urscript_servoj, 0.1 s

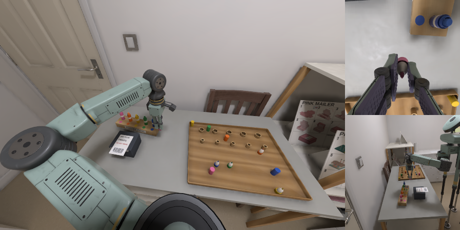R joints -76 100 78 114 76 97 56, 640 131 139, -1 -1 -100, 99 -10 0, 14. Torso joints 605. Base. Camera 239 11 581, 74 10 -67, 13 -99 0
servoj([-1.3246, 1.7395, 1.3562, 1.9852, 1.3184, 1.6947, 0.9803])
rq_move(225)
set_torso([0.605])
set_base([0.000, 0.000, 0.0000])

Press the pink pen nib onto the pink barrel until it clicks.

servoj([-1.3449, 1.7344, 1.3648, 1.8512, 1.3560, 1.7220, 1.1487])
rq_move(238)
